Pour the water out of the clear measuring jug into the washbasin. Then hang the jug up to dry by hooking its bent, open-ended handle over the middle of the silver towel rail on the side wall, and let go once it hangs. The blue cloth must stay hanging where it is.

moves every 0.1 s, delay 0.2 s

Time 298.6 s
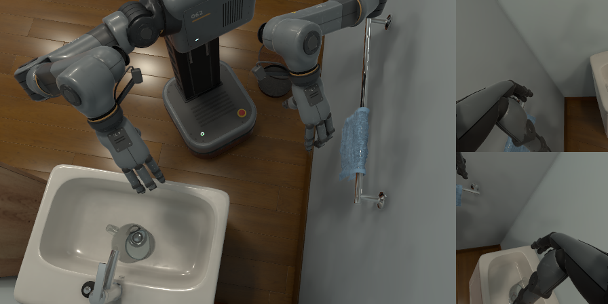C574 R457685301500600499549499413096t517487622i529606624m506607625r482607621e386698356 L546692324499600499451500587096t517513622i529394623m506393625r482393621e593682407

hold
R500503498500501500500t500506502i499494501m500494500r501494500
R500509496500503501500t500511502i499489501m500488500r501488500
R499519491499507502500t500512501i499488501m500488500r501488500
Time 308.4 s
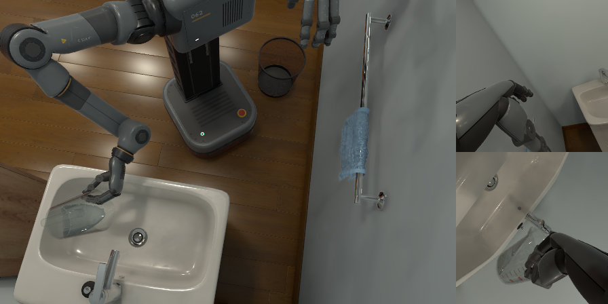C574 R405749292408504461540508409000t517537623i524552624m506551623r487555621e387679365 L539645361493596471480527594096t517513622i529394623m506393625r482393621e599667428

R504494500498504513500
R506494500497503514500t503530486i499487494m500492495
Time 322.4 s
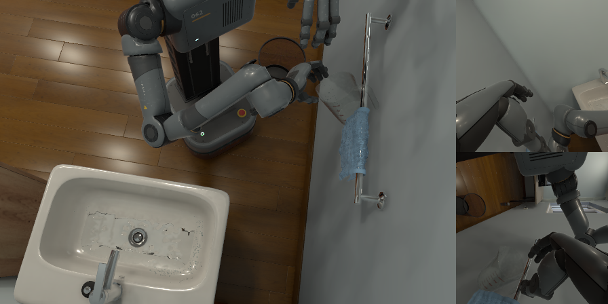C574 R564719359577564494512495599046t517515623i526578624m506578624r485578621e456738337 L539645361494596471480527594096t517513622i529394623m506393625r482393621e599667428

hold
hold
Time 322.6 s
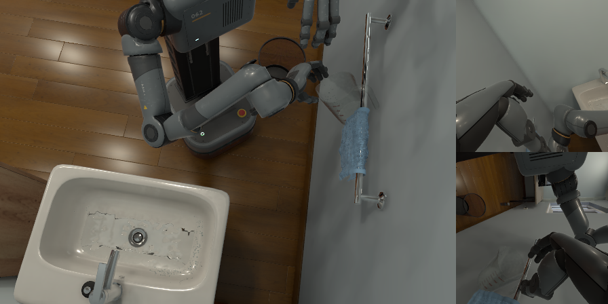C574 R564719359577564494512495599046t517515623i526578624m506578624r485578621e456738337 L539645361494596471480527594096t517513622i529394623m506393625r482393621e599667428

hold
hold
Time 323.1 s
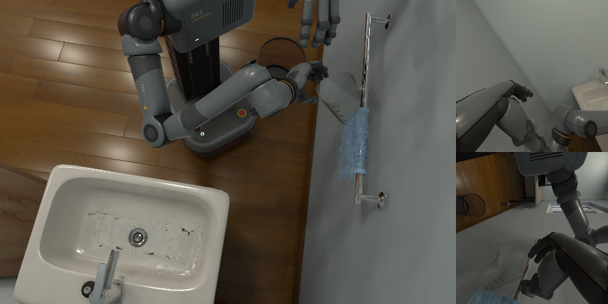C574 R564719359577564494512495599046t517515623i526578624m506578624r485578621e456738337 L539645361494596471480527594096t517513622i529394623m506393625r482393621e599667428

done
